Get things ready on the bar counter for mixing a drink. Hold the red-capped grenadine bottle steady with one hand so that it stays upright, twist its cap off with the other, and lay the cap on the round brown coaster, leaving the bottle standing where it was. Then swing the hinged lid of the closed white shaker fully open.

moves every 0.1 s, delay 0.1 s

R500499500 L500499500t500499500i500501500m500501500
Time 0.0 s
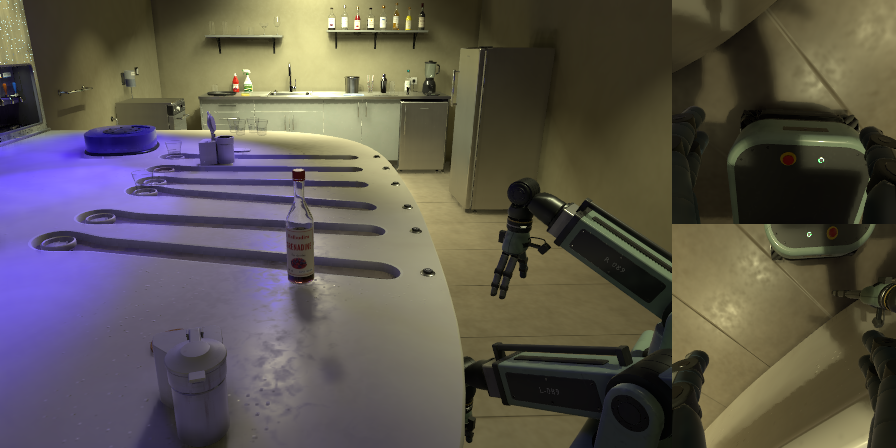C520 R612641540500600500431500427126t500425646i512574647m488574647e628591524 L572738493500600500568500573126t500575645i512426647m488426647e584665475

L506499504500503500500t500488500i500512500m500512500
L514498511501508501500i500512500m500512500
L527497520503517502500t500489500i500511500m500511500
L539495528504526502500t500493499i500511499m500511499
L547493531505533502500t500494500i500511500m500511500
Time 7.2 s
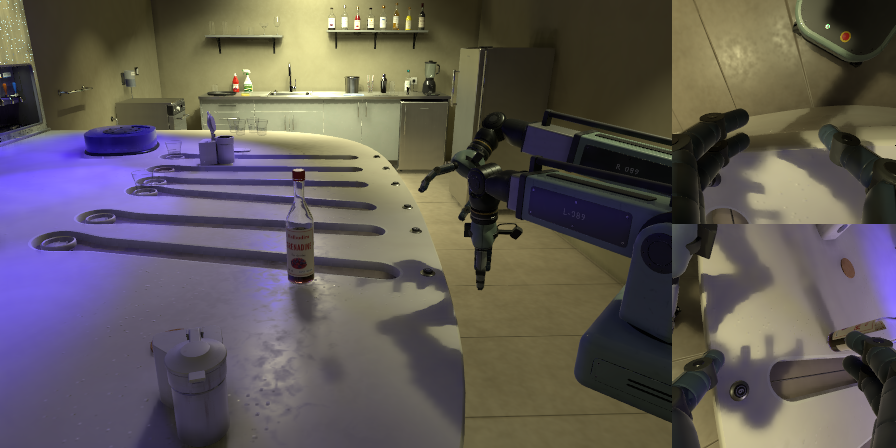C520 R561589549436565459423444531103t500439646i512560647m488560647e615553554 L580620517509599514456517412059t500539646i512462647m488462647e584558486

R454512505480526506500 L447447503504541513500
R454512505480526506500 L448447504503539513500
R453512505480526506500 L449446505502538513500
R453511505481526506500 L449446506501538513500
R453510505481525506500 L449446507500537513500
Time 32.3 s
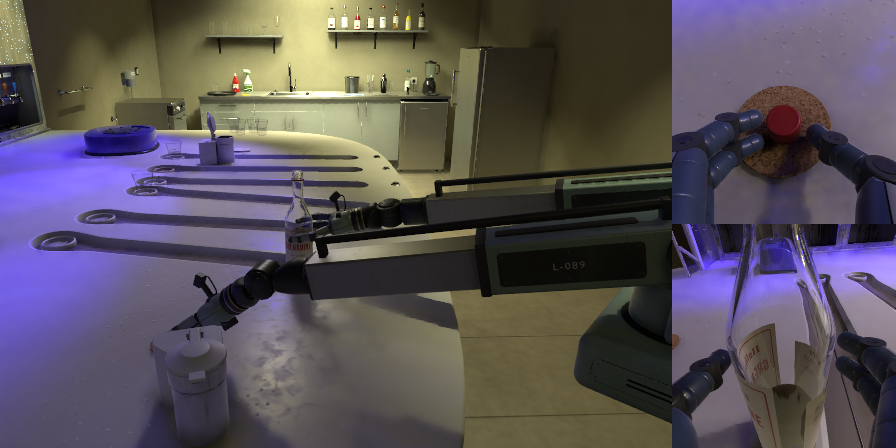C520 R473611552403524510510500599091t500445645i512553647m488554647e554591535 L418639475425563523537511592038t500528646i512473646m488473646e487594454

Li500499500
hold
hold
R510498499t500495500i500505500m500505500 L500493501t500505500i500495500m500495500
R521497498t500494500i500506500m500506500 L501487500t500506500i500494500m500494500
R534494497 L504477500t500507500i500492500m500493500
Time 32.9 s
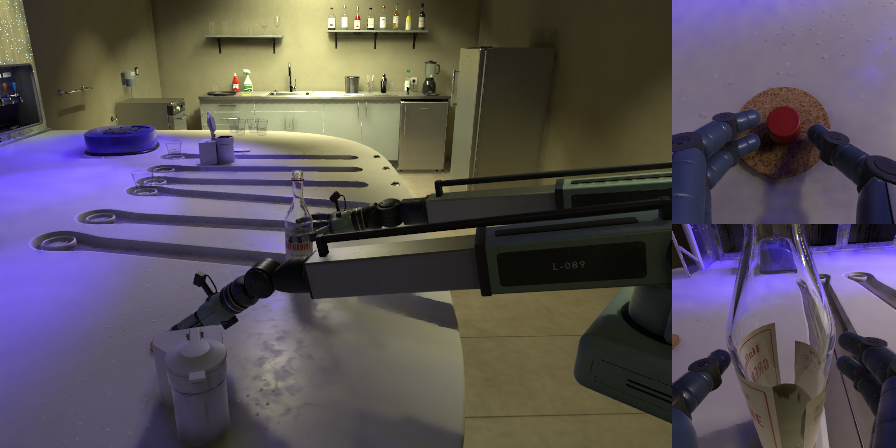C520 R475611552403524510510500599096t500443645i512556647m488556647e557591535 L418637475425563523537511592044t500531646i512470646m488470646e487593454

R541491497 L507468498t500505500
R545488497 L507458493500499498500t500513500i500487500m500487500
R545487496i500501500 L507450487500497496500
R540489496 L509441478502494494500i500491500
R533491497 L512436470504492493500m500496500
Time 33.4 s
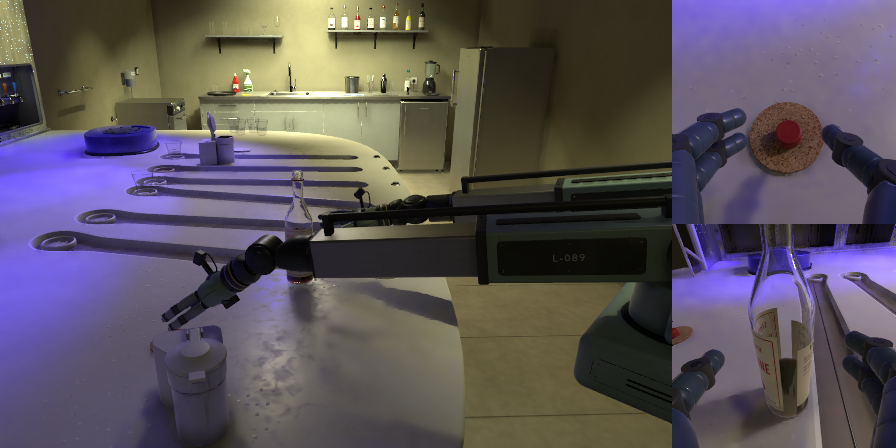C520 R492607550403524510510500599103t500439645i512559647m488559647e575587532 L420622472427565521536510593072t500545646i512457647m488456646e489576451

R524493499 L516437459507490493500
R517494499 L519443451509489493500
R510496499 L523452442512487494500
L525460438513487495500
L528467434513486496500
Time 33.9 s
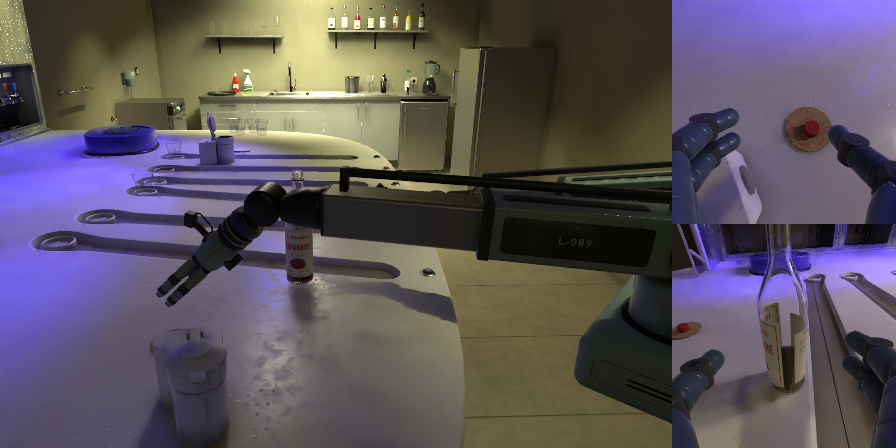C520 R501605549403524510510500599103t500439645i512560647m488559647e582585531 L428597452431570518520495598076t500547646i512454646m488454646e496554433

L530472433512486496500
L533478432511485496500
L536484433512483496500
L537494432514481496500
L535502433517479496500
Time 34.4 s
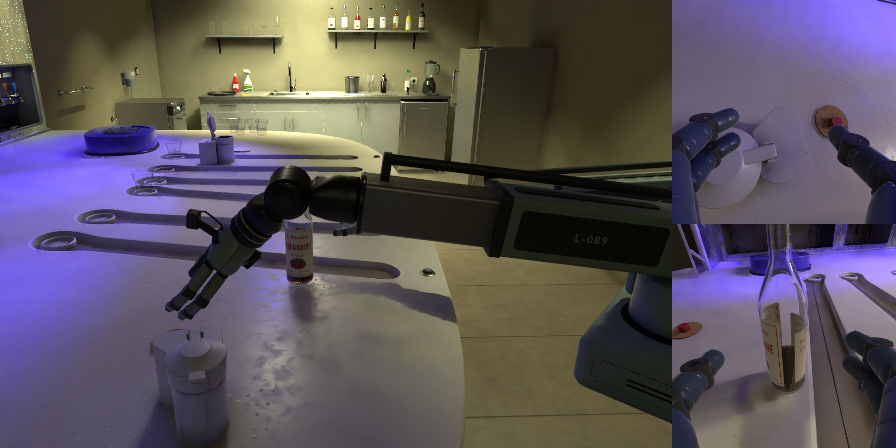C520 R501605549403524510510500599103t500439645i512560647m488559647e582585531 L441587422431571516497476597076t500547646i512454646m488454646e510547410

L527512442518480497500
L518518454518482498500
L510518468515486499500
L506515479511490499500
L503508489507495500500
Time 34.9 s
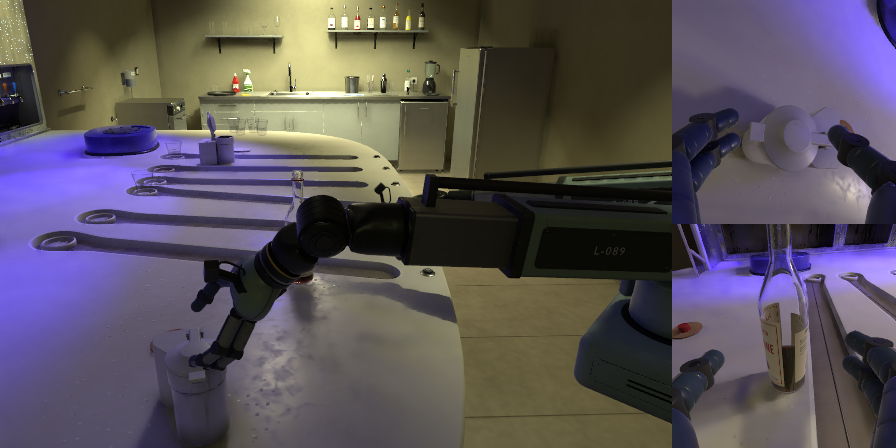C520 R501605549403524510510500599103t500439645i512560647m488559647e582585531 L450593400430569515471453583076t500547646i512454646m488454646e518553394

L502503495503498500500
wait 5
R501500501
hold
hold
hold
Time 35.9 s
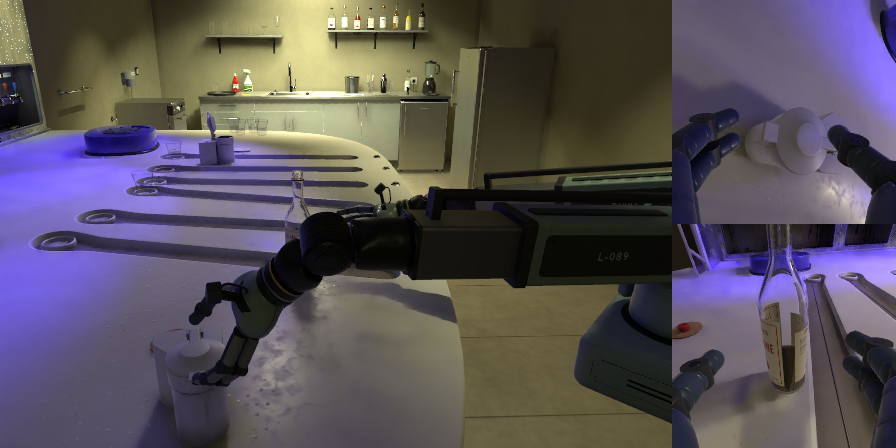C520 R501605549403524510510500599103t500439645i512560647m488559647e582585531 L451595398429569516469449580076t500547646i512454646m488454646e519554393

L497506505
L494514510499499500500
L492520513
R500499501 L492521514499499500500t500502500i500498500m500498500
L494523514501499500500
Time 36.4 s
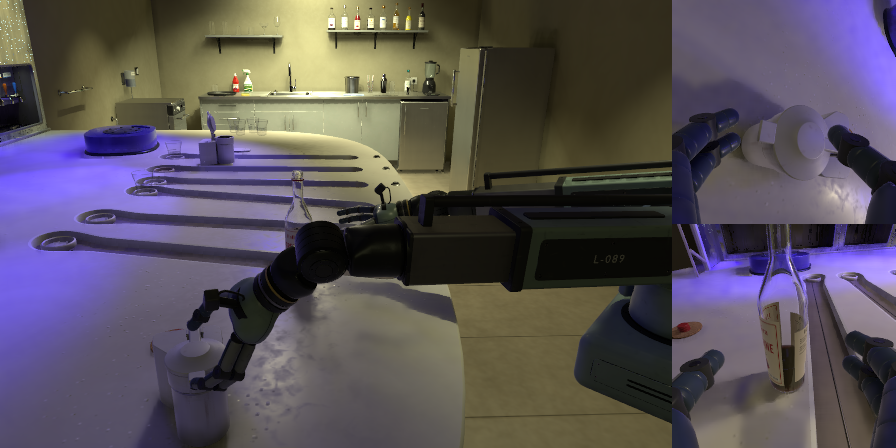C520 R501605549403524510510500599103t500439645i512560647m488559647e582585531 L448602402429569515468450581077t500548646i512454647m488453646e516559396

L495523515503500501500
L496519516504500501500
L496513515502500501500t500498500i500501500m500501500
L496507514t500494500i500504500m500504500
L497504513498500499500t500495500i500505500m500505500
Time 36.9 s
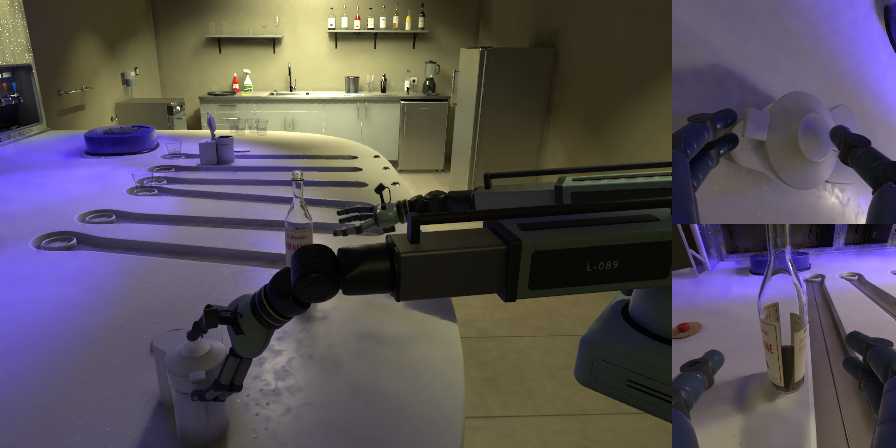C520 R501605549403524510510500599103t500439645i512560647m488559647e582585531 L446609409429568517468447579074t500545646i512455646m488454646e515566400

L498502510496499498500i500505500m500505500
L498500507494498498500t500496500i500505500m500505500
L499497505493499498500t500495500i500504500m500504500
L499495505491499497500m500504500
L499494503490499497500t500494500i500505500m500505500
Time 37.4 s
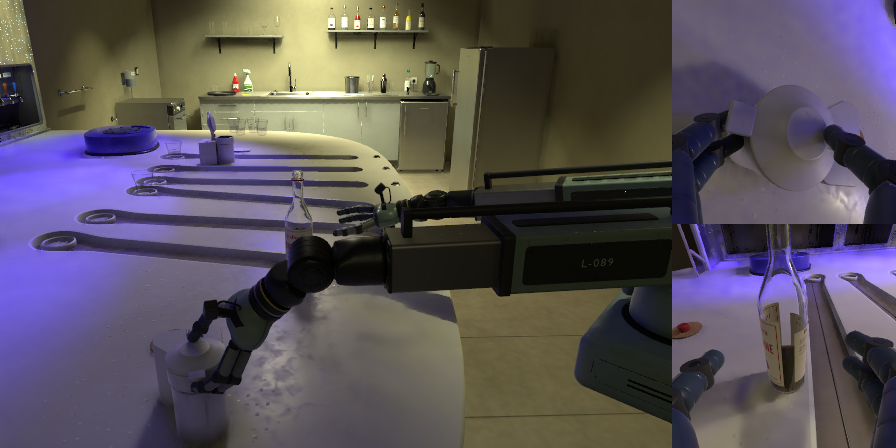C520 R501605549403524510510500599103t500439645i512560647m488559647e582585531 L445609411430571510466455582067t500542646i512458647m488458646e513564406

L499492503489499497500i500507500m500505500
L500491502487500496500t500493500m500505500
L500490502485500495500t500492499
L499488503483501495500t500495500i500504500m500502500
L499486504483501495500t500501500i500498500m500497500
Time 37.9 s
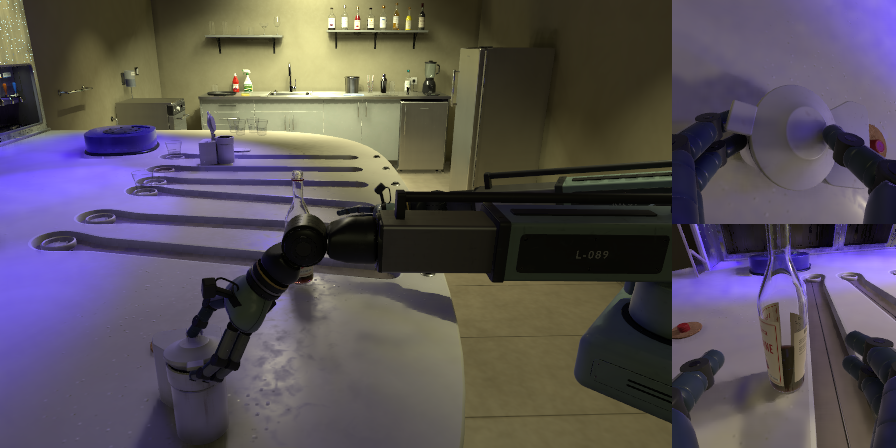C520 R501605549403524510510500599103t500439645i512560647m488559647e582585531 L445605411434575496464472589065t500542646i512458647m488461647e511559413

L499483504492501498500t500505500i500495500m500493500
L500480503503501501500t500506500m500492500
L500477503512501504500i500496500
L500475503515501505500i500497499
L498472507513500504500
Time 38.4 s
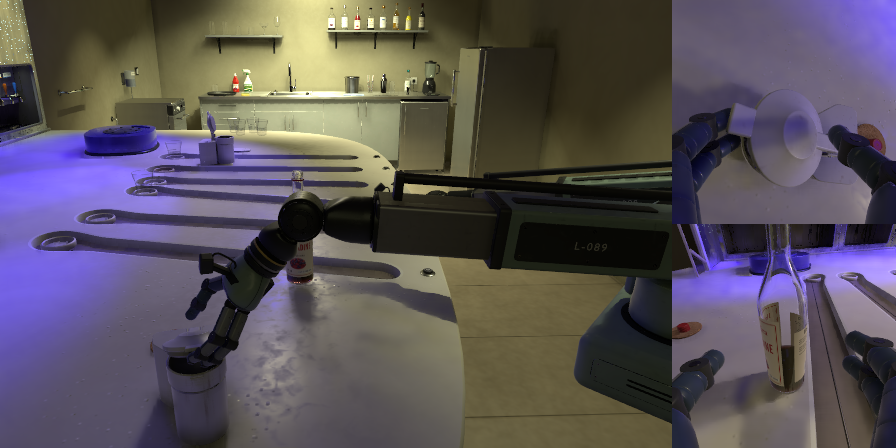C520 R501605549403524510510500599103t500439645i512560647m488559647e582585531 L445597413433574500465469588077t500548646i512453647m488454647e511553413

L497468512511500503500
L496465517508500502500
L495466521507500502500i500501500
L493469524506500502500
L492472527505500502500i500502501
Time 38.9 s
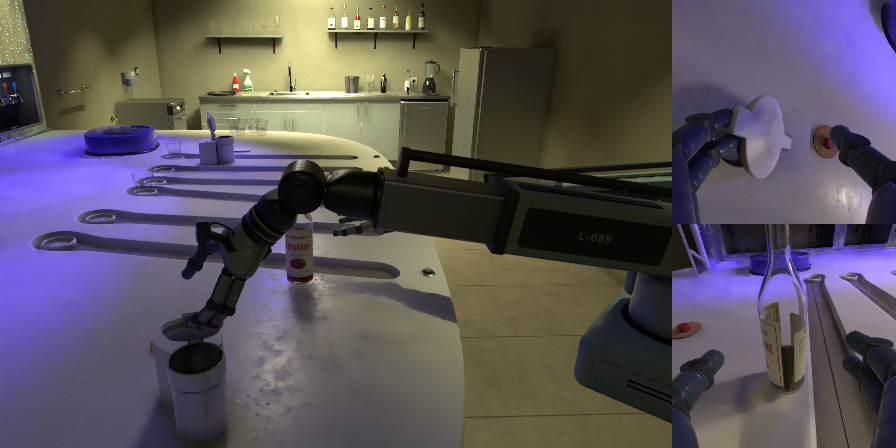C520 R501605549403524510510500599103t500439645i512560647m488559647e582585531 L443583420431571509466456583079t500548646i512452646m488452647e510543414

L492476530504501502500
L491480531504500501500i500501500m500502500
L490485533504500501500
L490488534503500501500
L491492531m500502500
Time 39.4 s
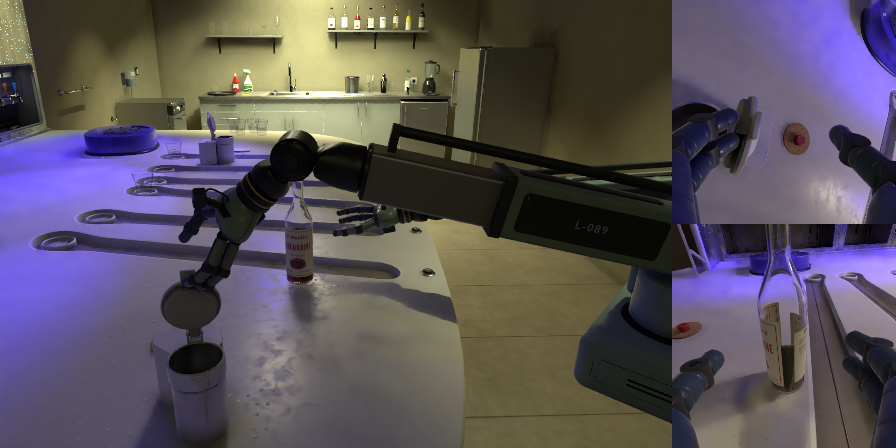C520 R501605549403524510510500599103t500439645i512560647m488559647e582585531 L438575435430570514467451581078t500548646i512453646m488453646e506537423

L493495526
L495498519
L497499512
L498500507
Lm500500501
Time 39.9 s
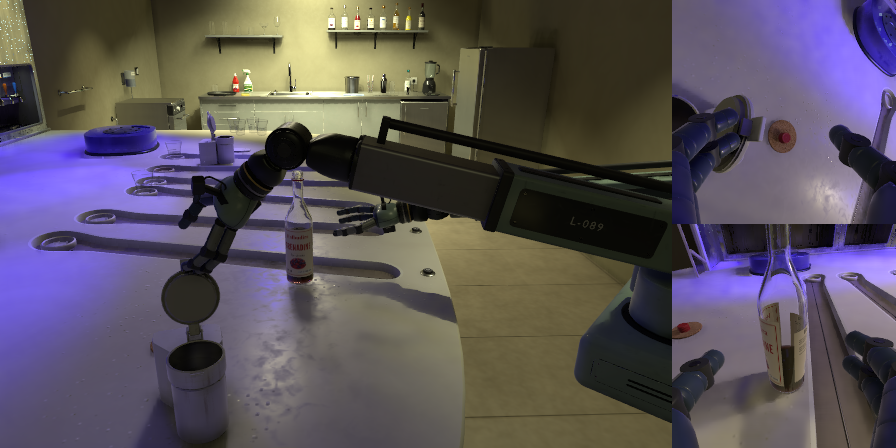C520 R501605549403524510510500599103t500439645i512560647m488559647e582585531 L437574441429569514467451581077t500548646i512453646m488454646e504536430

hold
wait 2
L501500498
L502499493m500499500
L505494484
L508489478
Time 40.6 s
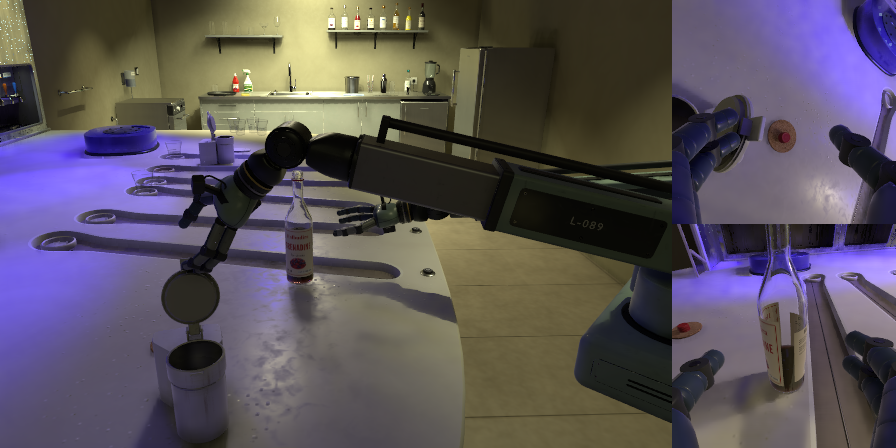C520 R501605549403524510510500599103t500439645i512560647m488559647e582585531 L437574440430570514467451581078t500548646i512453646m488453647e505536428

L515484477
L521481480
L528478482
L531476481
L531477483
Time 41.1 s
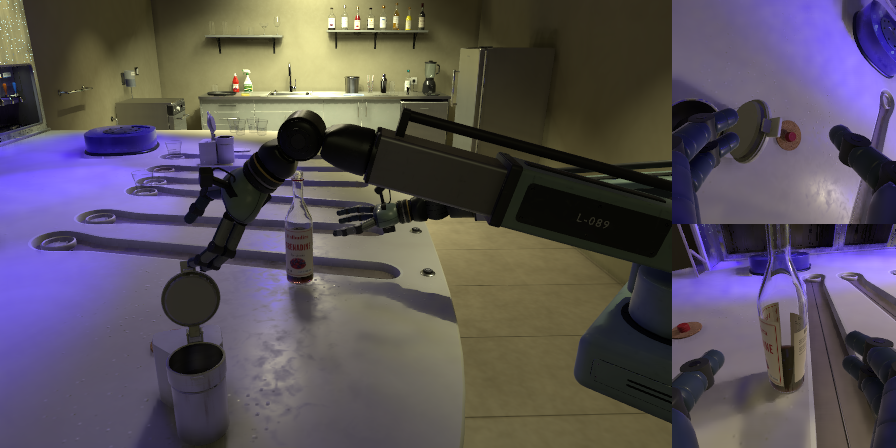C520 R501605549403524510510500599103t500439645i512560647m488559647e582585531 L445567431429569514467451581078t500548646i512453646m488453647e513530420

L526480486
L519485490
L513489493
L507494496
hold
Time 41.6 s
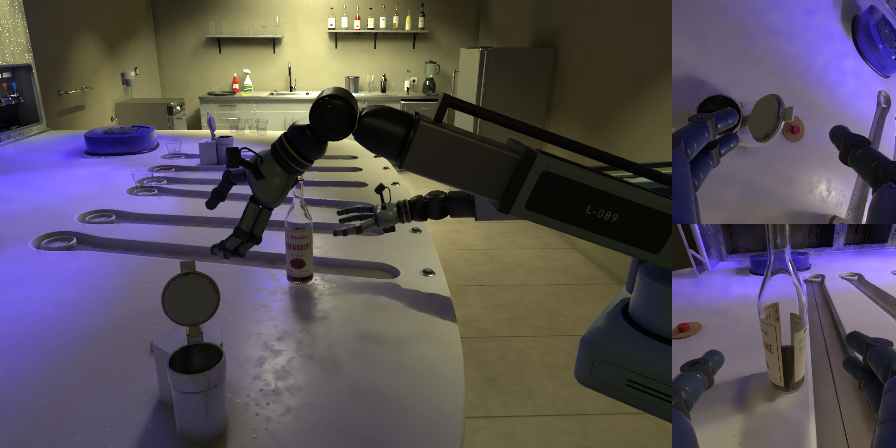C520 R501605549403524510510500599103t500439645i512560647m488559647e582585531 L454560426429569514468451581078t500548646i512453646m488453647e521525416

hold
hold
hold
hold
hold
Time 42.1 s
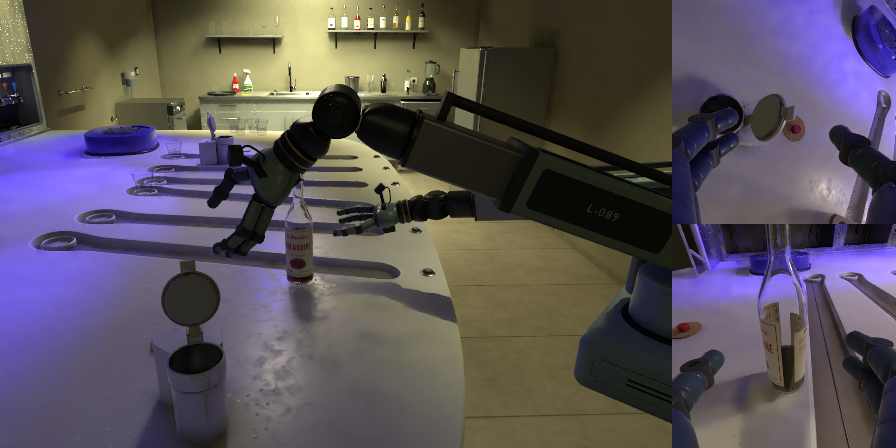C520 R501605549403524510510500599103t500439645i512560647m488559647e582585531 L454560425429569514467451581078t500548646i512453646m488453647e521525416

hold
hold
hold
hold
hold
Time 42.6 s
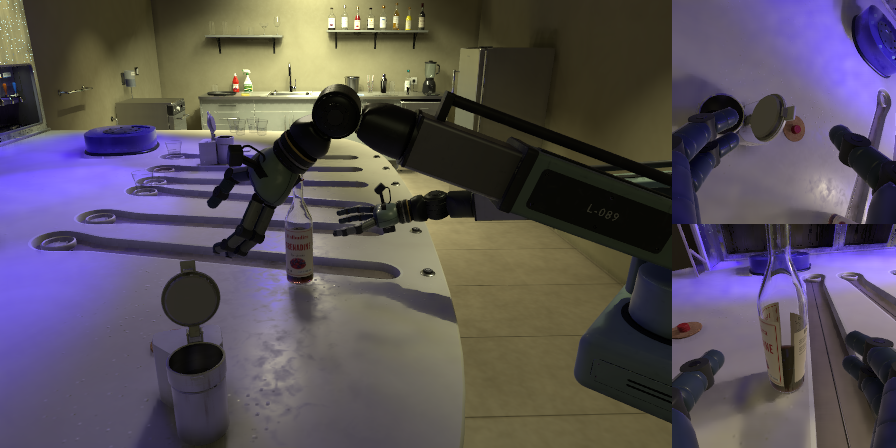C520 R501605549403524510510500599103t500439645i512560647m488559647e582585531 L454560425429569514467451581078t500548646i512453646m488453647e521525416

done
